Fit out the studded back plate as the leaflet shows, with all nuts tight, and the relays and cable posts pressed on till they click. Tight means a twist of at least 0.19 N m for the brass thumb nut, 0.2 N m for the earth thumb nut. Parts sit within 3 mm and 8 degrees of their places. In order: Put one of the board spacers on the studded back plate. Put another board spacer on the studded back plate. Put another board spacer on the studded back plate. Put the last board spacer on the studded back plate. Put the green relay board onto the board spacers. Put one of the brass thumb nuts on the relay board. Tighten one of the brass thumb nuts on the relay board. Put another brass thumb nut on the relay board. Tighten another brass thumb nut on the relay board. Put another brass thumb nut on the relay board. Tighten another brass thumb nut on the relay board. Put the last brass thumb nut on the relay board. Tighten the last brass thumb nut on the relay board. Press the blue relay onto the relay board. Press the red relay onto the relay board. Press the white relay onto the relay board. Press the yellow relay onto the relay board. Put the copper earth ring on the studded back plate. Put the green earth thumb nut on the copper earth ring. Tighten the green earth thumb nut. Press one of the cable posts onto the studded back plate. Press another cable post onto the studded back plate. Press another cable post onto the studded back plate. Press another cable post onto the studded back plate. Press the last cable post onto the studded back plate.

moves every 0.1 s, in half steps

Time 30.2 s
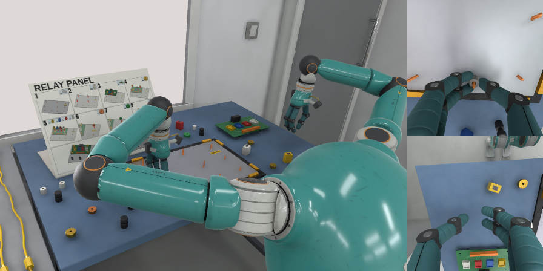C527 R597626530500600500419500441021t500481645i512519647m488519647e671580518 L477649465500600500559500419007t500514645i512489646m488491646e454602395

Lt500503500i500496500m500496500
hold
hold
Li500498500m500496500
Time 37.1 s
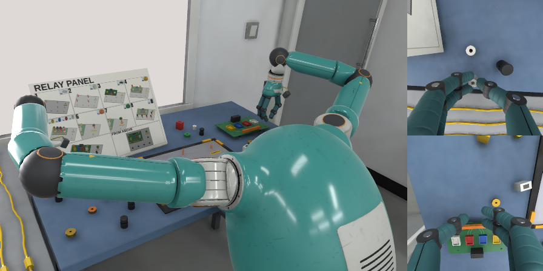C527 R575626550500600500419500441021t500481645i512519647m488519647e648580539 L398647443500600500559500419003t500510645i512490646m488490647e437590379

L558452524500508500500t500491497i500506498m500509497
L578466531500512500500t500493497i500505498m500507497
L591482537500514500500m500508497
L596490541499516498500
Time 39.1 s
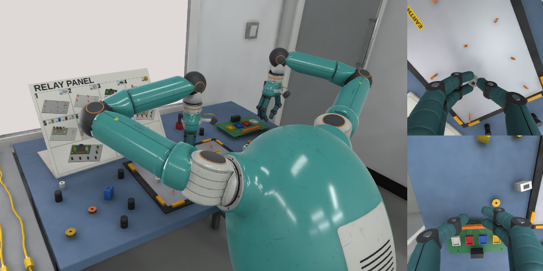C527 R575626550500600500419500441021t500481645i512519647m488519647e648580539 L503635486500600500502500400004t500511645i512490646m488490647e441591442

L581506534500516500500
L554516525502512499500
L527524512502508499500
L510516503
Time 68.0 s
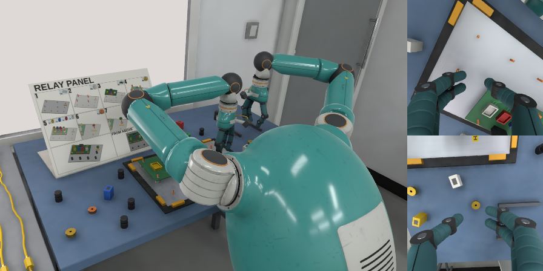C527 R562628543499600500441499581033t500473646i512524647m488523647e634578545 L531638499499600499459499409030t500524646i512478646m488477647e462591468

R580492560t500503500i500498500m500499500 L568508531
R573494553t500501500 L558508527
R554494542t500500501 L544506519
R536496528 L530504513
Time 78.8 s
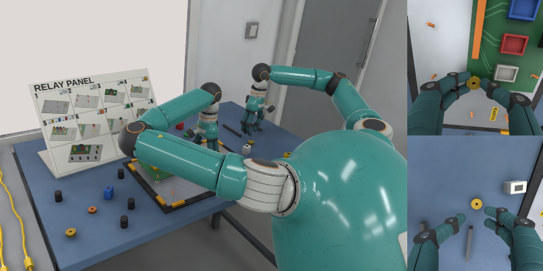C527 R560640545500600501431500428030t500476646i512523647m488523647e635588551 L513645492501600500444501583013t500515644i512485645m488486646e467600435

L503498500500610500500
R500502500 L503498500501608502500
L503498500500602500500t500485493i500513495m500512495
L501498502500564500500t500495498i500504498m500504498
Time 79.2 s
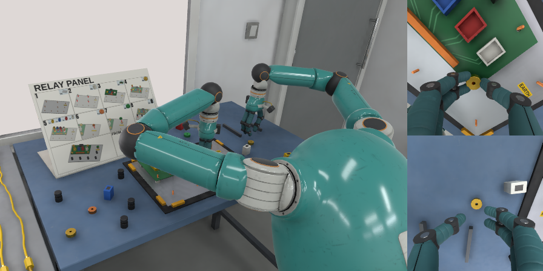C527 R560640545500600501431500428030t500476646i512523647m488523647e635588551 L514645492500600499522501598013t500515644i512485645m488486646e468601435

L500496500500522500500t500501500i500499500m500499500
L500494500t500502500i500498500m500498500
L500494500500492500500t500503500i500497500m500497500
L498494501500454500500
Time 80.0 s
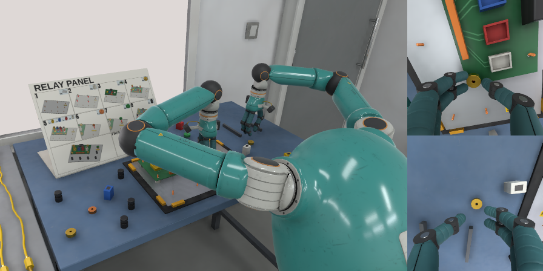C527 R560640545500600501431500428030t500476646i512523647m488523647e635587551 L513644492500600500458501591021t500519645i512481646m488481646e467599435

L499498498500390500500t500501500m500499500
L499498498500390500500i500500501e498484494
L499498498500392500500t500502500
L499498498500390500500i500499500m500499500
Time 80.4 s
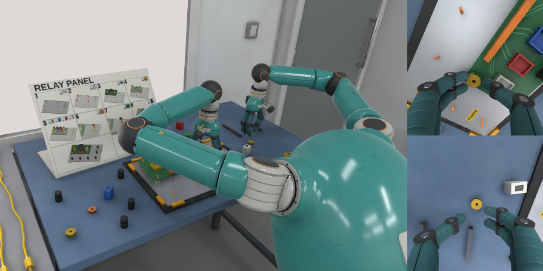C527 R560641545500600501431500428030t500476646i512523647m488523647e635588551 L513643492500600500404500529023t500520645i512481646m488480646e467596434

L500498497500390500500i500499500
L500500497500390500500m500499500
L500500497500392500500t500501501
L502500499502392499500e500488497
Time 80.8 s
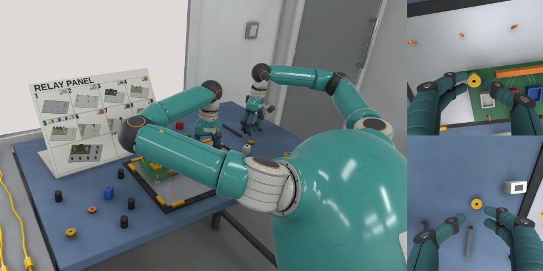C527 R560640545500600501431500428030t500476646i512523647m488523647e635588551 L513643491500600499414499449025t500522645i512480646m488480646e467595434

Re497498500 L502500499502390499500i500499500
L502500499500390500500
L502498499500390500500
L502504499499390498500
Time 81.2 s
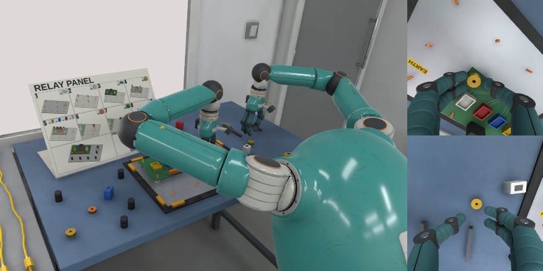C527 R560640545500600501431500428030t500476646i512523647m488523647e635587551 L514643491500600499480499402026t500522646i512479646m488479646e467592433

L501500502502392499500
L503500500502390499500
L503502500500390500500
L501502502500390500500e501488502
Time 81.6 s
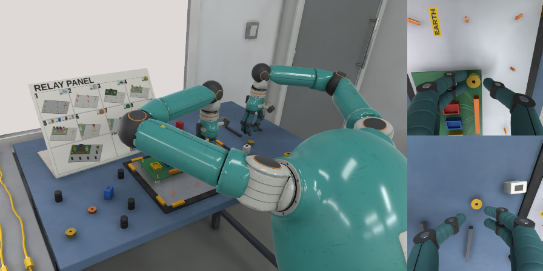C527 R560640545500600501431500428030t500476646i512523647m488523647e635587551 L514643491500600500550500414026t500522646i512479646m488479646e468591433

L501502502500392500500
L501502502500392500500
L501502502500390500500t500495500i500503501m500503501e503490500
L500502503500390500500t500494500i500509501m500509501
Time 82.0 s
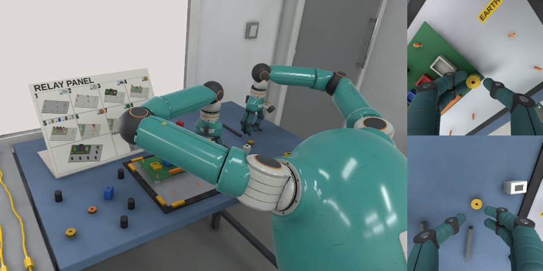C527 R560640545500600501431500428030t500476646i512523647m488523647e635587551 L514644491500600499599500489025t500522646i512479646m488480646e468588433

L500502503500398500500i500505500m500504500
L500502500500436500500t500494500
L502504499t500494498i500504498m500506498
Lt500486494i500511496m500513495
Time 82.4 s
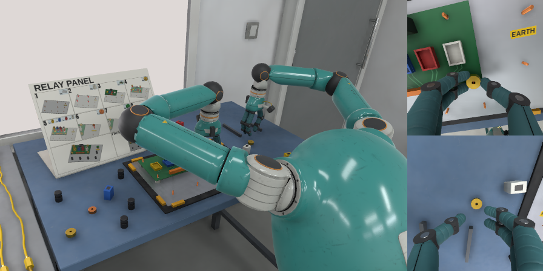C527 R560640545500600501431500428030t500476646i512523647m488523647e635588551 L514644492500600499593500537017t500516646i512483647m488482647e468588433

L500502500500500500500t500479489i500518493m500520492
Lt500478488i500519492m500521491
Lt500477488i500519492
L500500500500508500500
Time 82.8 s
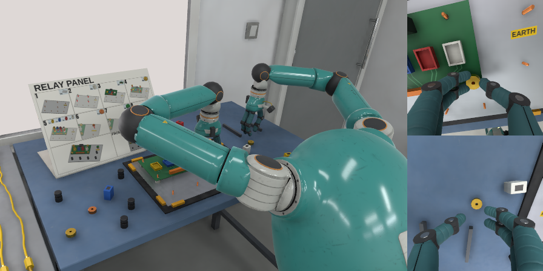C527 R560640545500600501431500428030t500476646i512523647m488523647e635588551 L514644492500600499593500537013t500515645i512485646m488484646e468588433

L500500500500546500500e500500500
L502500499500588500500
L500500497500606500500
L499500498500610500500
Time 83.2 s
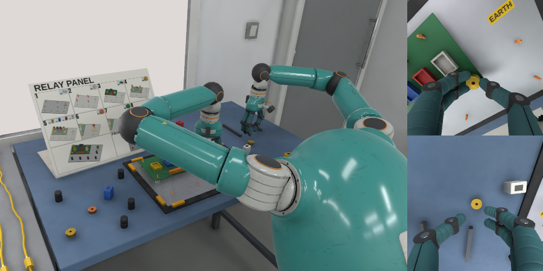C527 R560640545500600501431500428030t500476646i512523647m488523647e635587551 L514645491500600499599500483013t500515645i512485646m488484646e468589433

L500500500500610500500e497508500
L500500500500608500500
L498500501499608498500
L498500501499610498500e497504500
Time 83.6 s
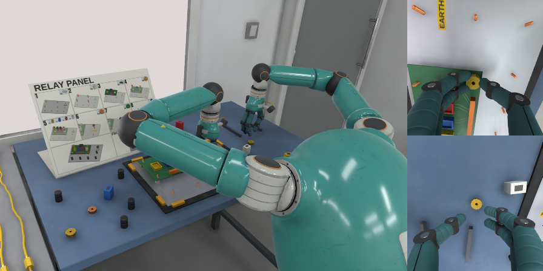C527 R560640545500600501431500428030t500476646i512523647m488523647e635588551 L514645491500600499554499416013t500515645i512485646m488484646e468592433

L498500501500610500500
L500500503500610500500
L500500503500610500500
L500500503500610500500
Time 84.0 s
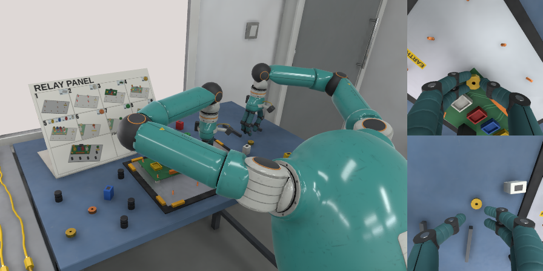C527 R560640545500600501431500428030t500476646i512523647m488523647e635588551 L513645491500600499474499404013t500515645i512486646m488485646e467593433

L500500503500610500500e500502500
L501500504500610500500
L501500504500610500500
L502500503500610500500
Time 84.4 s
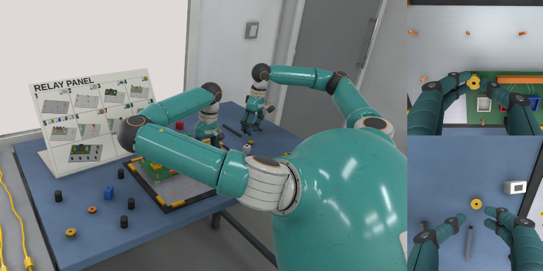C527 R560640545500600501431500428030t500476646i512523647m488523647e635587551 L513645491500600500416500446013t500515645i512486646m488485646e467595433

L502500503500610500500
L502500503500610500500
L502500503500610500500e502504506
L504500502500610500500
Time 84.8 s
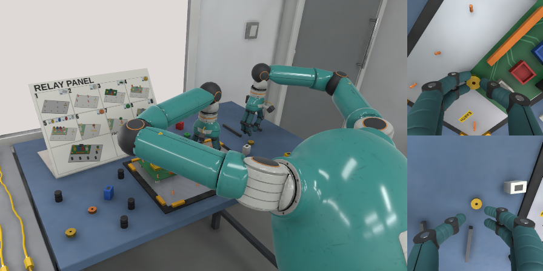C527 R560640545500600501431500428030t500476646i512523647m488523647e635588551 L513645492500600500407500536013t500515645i512486646m488485646e467597434

L504500502500610500500
L504500502500610500500
L504500502500610500500e502506506
L504500502500610500500
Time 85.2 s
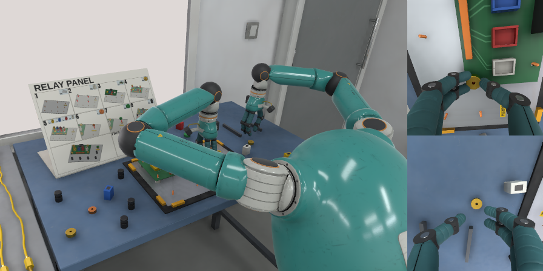C527 R560640545500600501431500428030t500476646i512523647m488523647e635588551 L513645492500600499463501593013t500515645i512486646m488485646e467599435

L504500499500610500500
L504498499501602502500t500482492i500514495m500514495e501502502
L503498500500564500500t500494498i500505499m500505499
L503498500500522500500t500501500i500499500m500499500
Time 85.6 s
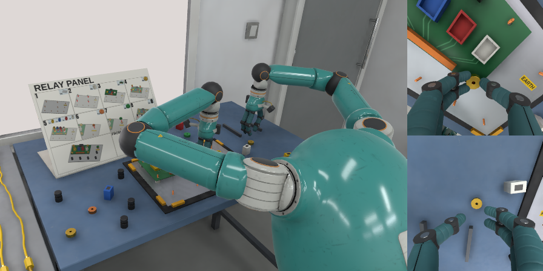C527 R560640545500600501431500428030t500476646i512523647m488523647e635587551 L514645492500600499531501595014t500515645i512485647m488484647e468600435

Lt500502500i500498500m500498500
L500496500500492500500t500503499i500497499m500497499
L500496500500454500500t500503499i500497499m500497499
L500496500500412500500
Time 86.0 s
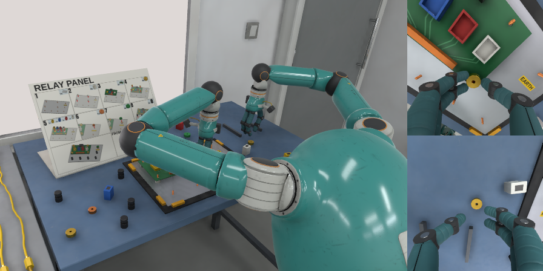C527 R560640545500600501431500428030t500476646i512523647m488523647e635588551 L514644492500600499526501597020t500518645i512482647m488482646e468600436

L499498498500394500500t500502500i500498500
L497498500500392500500e498486494
L497498500500390500500
L497498500500390500500t500501501m500499501
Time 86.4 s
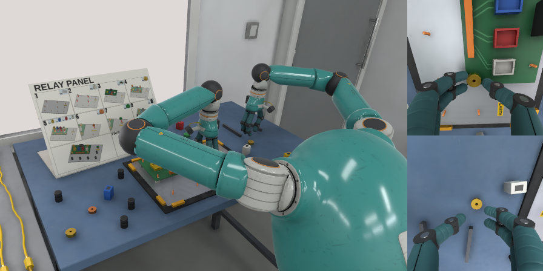C527 R560640545500600501431500428030t500476646i512523647m488523647e635588551 L513643492500600499441501580024t500520645i512480646m488480646e468598435

L499498498500390500500
L499498498500392500500t500501501
L502498499500390500500t500501500e499486496
L502498499500390500500
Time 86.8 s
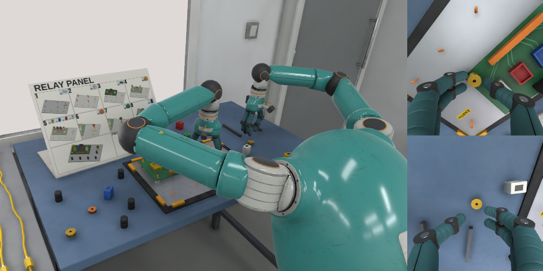C527 R560640545500600501431500428030t500476646i512523647m488523647e635588551 L513643492500600499400500510025t500522646i512480646m488479647e467596434

L499500498500392500500
L499500498500390500500
L502500499500390500500e500488497
L502500499500390500500
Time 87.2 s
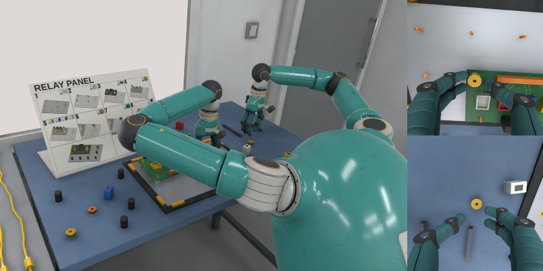C527 R560640545500600501431500428030t500476646i512523647m488523647e635588551 L513643491500600499419500441026t500522645i512480646m488479647e467594434

L502500499500392500500
L502500499500390500500
L502500499500390500500e500484497
L503500500500390500500
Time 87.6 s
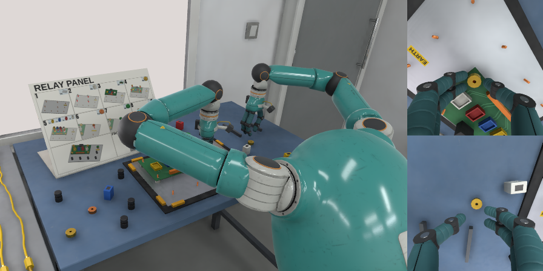C527 R560640545500600501431500428030t500476646i512523647m488523647e635588551 L514643491500600499489499401026t500522645i512480646m488479647e468591433

L501500502501390502500
L501502502500390500500
L500504500502390499500
L500502500502390499500e503486498
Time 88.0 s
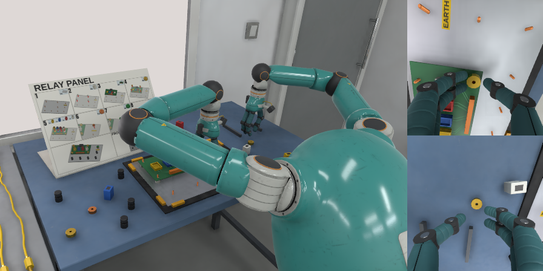C527 R560640545500600501431500428030t500476646i512523647m488523647e635588551 L514643491500600499574499433026t500522645i512480646m488479647e468590433

L501502502500392500500
L501502502500390500500t500496500i500503500m500505500
L501504502500390500500t500495500i500504500
L500502503500398500500i500504500m500506500
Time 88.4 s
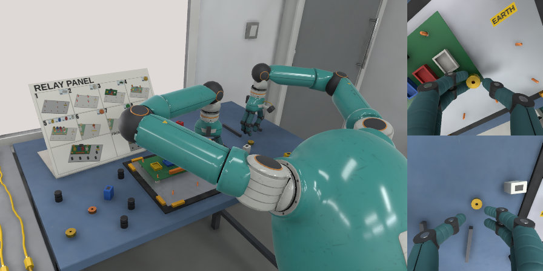C527 R560640545500600501431500428030t500476646i512523647m488523647e635588551 L514644491500600499600500509021t500519645i512481646m488482647e468588433

L501502502500438500500t500495500i500499500m500506500e500490497
L500502500500478500500t500499500i500499500m500502499
L500502500t500492497i500507498m500509497
L500502500t500483492i500514495m500515493
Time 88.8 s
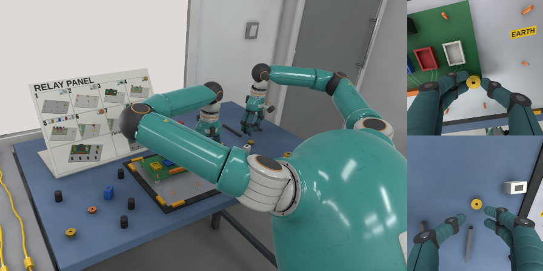C527 R560640545500600501431500428030t500476646i512523647m488523647e635588551 L514644492500600499593500537018t500517645i512482646m488482647e468586433

Lt500477488i500519493m500520491
Lt500480490i500515494m500518492
L500500500500508500500t500485493i500511496m500514495
L500500500500548500500t500485494
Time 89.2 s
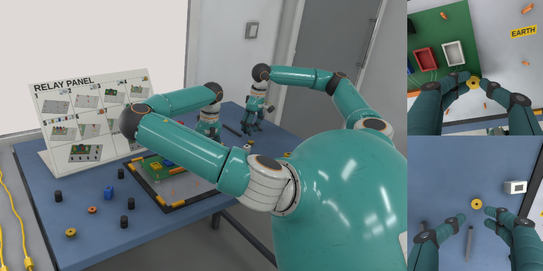C527 R560640545500600501431500428030t500476646i512523647m488523647e635588551 L514645492500600499594500535014t500515644i512485646m488484646e468586433

L502500499500588500500
L502500499500606500500
L500500500500610500500e498504497
L500500500500608500500t500483492i500513495m500516494
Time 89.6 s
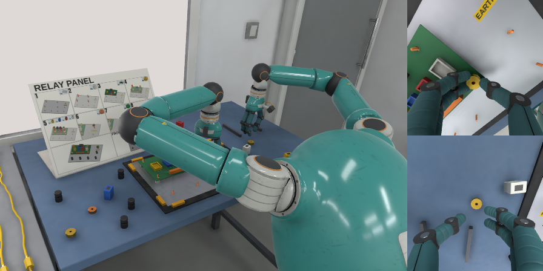C527 R560640545500600501431500428030t500476646i512523647m488523647e635588551 L514645491500600499593500462014t500515645i512485646m488484646e468588433

L500500500500610500500t500480490i500515494m500517493
L498500501500610500500t500478489i500516493m500519492
L498500501500610500500
L498500501500608500500e498504501
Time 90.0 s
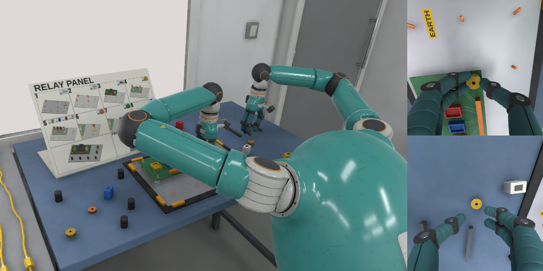C527 R560640545500600501431500428030t500476646i512523647m488523647e635588551 L514645491500600499534500406013t500515645i512485645m488484646e467591433

L500500503500608500500i500516494
L500500503500610500500
L500498503500610500500
L500500503500610500500
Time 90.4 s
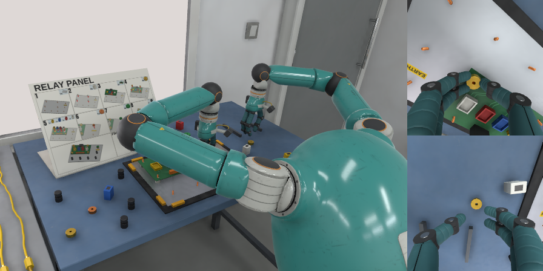C527 R560640545500600501431500428030t500476646i512523647m488523647e635588551 L513645491500600499464500407013t500515645i512485646m488485646e467593433

L501500504500610500500e501506504
L501498504500610500500
L502498503500610500500
L502500503500610500500e502508506
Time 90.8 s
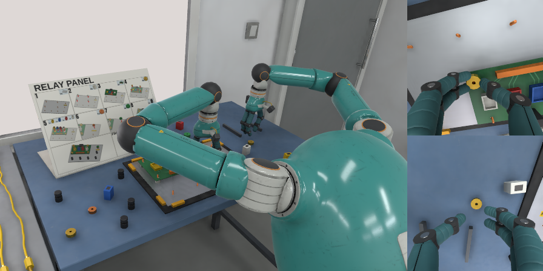C527 R560640545500600501431500428030t500476646i512523647m488523647e635588551 L513645491500600499403500474013t500515645i512485646m488485646e467596433

L502500503500610500500
L502498503500610500500
L504498502500608500500e502506506
L504500502500608500500
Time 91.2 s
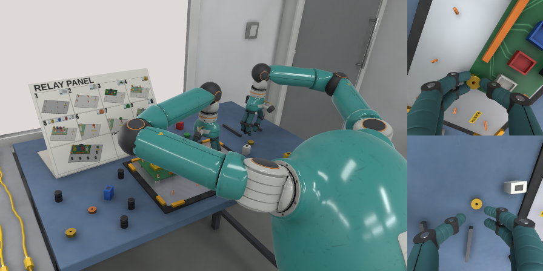C527 R560640545500600501431500428030t500476646i512523647m488523647e635588551 L513645492500600499416501554013t500515645i512485646m488485646e467597434

L504498502500610500500e502502503
L504498502500610500500
L504500502500610500500
L504498499500610500500
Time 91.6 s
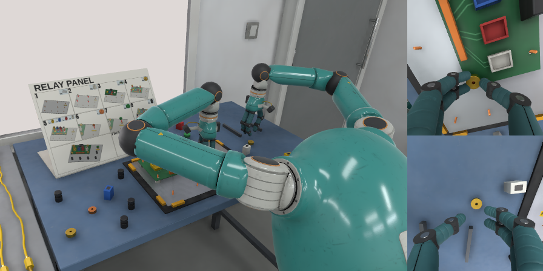C527 R560640545500600501431500428030t500476646i512523647m488523647e635587551 L513645492500600499473501596013t500515644i512485646m488485646e468599435

L504498499500602500500t500483492i500513495m500513495
L503498500500564500500t500494498i500504499m500505499
Lt500501500i500499500m500499500
L502496499t500502500i500498500m500498500
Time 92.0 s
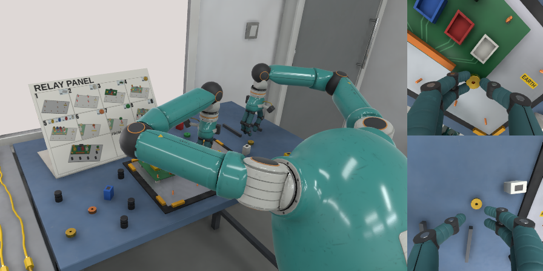C527 R560640545500600501431500428030t500476646i512523647m488523647e635587551 L514645492500600499532501595015t500516645i512484646m488484647e468600436

L500496500502494499500t500503500i500497500m500497500
L500496500500456500500t500503500e499488498
L499498498500414500500m500498499
L497498500500396500500i500499499
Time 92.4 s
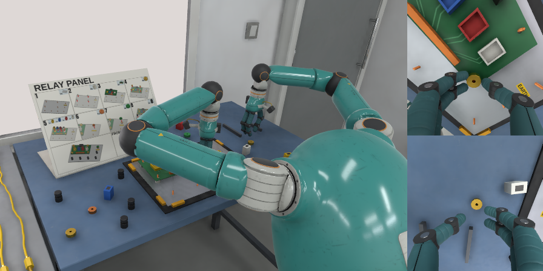C527 R560641545500600500431500428030t500476646i512523647m488523647e635588551 L514644492500600499499501600022t500520645i512481647m488481647e468599435

L498496501500396500500
L499498498500394500500i500499500m500499500e502486499
L499498498500394500500t500501500
L499498498500394500500i500499501
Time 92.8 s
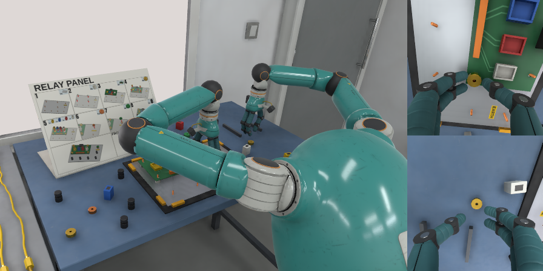C527 R560640545500600501431500428030t500476646i512523647m488523647e635588551 L513643492500600500427500569023t500520645i512480646m488480646e467597434

L499498498500394500500t500502500
L499498498500394500500e500488497
L499500498500396500500
L500500500500394500500
